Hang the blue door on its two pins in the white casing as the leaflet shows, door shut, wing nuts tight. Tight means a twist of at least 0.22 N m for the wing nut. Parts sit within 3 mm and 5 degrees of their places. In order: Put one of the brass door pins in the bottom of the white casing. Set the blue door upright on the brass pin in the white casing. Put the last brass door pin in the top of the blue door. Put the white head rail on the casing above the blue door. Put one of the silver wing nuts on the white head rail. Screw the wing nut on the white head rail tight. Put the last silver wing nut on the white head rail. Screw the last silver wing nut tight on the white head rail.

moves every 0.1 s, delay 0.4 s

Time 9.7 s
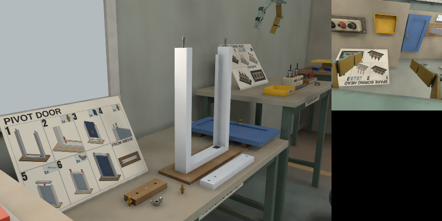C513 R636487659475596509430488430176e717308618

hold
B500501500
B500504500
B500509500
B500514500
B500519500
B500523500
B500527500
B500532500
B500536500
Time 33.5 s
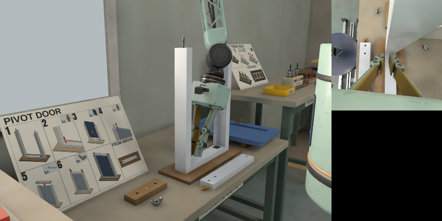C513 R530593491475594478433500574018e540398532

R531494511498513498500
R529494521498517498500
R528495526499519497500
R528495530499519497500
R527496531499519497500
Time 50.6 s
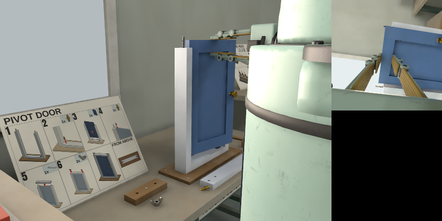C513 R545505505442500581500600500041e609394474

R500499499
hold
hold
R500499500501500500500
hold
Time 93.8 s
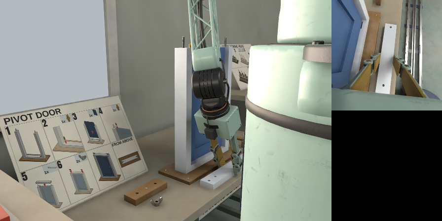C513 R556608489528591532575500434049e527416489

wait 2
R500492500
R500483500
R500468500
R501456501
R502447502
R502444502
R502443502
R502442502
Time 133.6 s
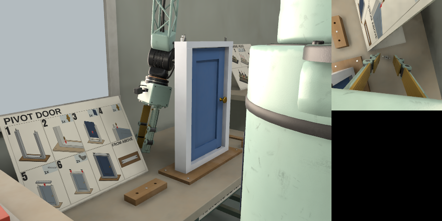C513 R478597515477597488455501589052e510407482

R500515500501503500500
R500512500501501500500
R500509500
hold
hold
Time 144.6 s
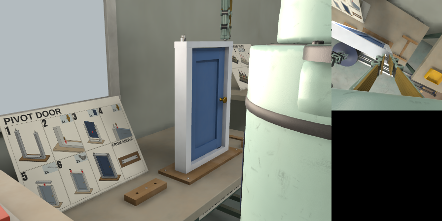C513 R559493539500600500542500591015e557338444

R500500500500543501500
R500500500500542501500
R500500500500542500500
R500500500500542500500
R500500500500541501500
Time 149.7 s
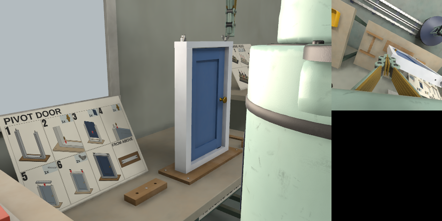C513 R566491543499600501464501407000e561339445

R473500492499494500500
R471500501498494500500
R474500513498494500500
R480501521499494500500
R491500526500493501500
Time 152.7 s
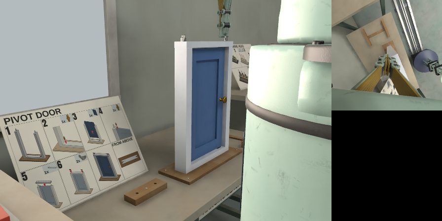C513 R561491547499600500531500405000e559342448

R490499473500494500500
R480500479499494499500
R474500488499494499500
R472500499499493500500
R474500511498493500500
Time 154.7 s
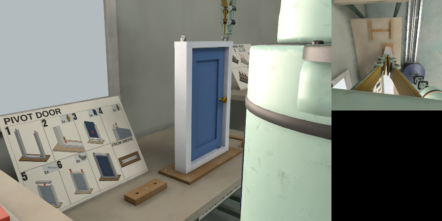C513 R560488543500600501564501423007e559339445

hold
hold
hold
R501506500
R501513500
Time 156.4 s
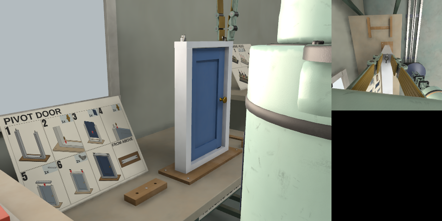C513 R559494539499600501564501423030e558338444

R500500500500516500500
R500500500500532500500
R500500500500540500500
R500500500500540500500
R500500500500533500500
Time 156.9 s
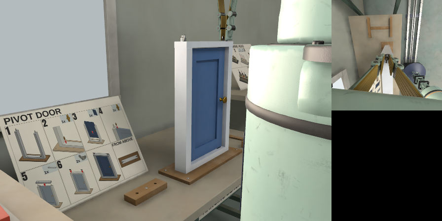C513 R559494539499600501563501422016e558338444

R500500500500525500500
R500500500501521500500
R500500500501521500500
R500500500500521500500
R500500500500521500500
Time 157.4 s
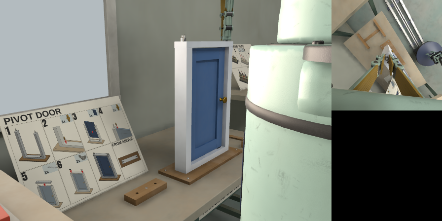C513 R559494539500600501506501400015e557338444

R500500500500521501500
R500500500501520501500
R500500500501514500500
hold
hold
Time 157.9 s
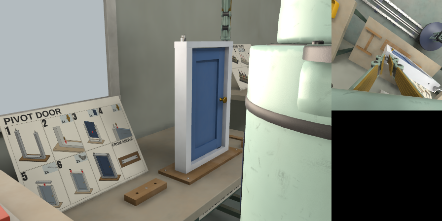C513 R559494539501600500466501406015e557338444

hold
R500500500500501500519
hold
hold
hold
hold
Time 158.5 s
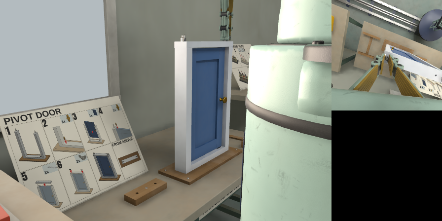C513 R559494539500600501453501412015e557338444

R500500500500501500500
hold
hold
R500491500
R501482499
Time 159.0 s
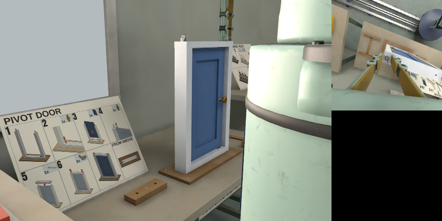C513 R559494539500600501452501412034e557338444

R506471495
R513466490
R521464482
R526466477
R525474478
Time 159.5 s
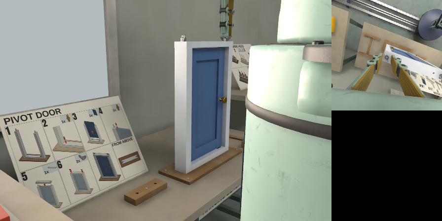C513 R560487538500600501452501413034e558335441

R521482483
R511492491
R504497497
hold
hold
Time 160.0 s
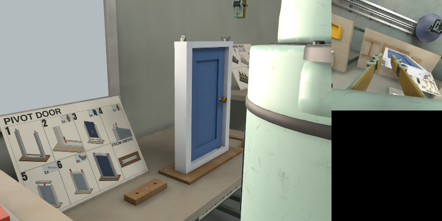C513 R571472529500600502452502413034e563325427

hold
hold
hold
hold
hold
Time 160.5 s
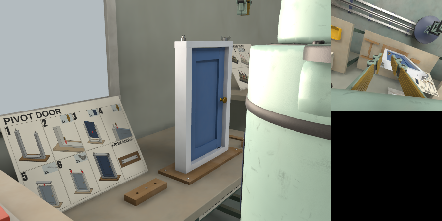C513 R572471528500600501452501413034e563324427

hold
hold
hold
hold
hold
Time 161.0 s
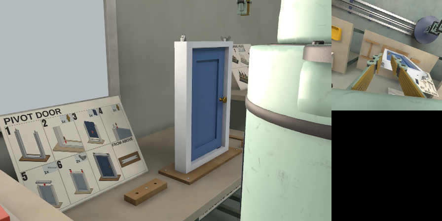C513 R572471528500600501452501413034e563324427

hold
hold
hold
hold
hold
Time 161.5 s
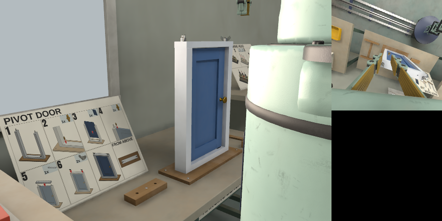C513 R572471528500600501452501413034e563324427

done
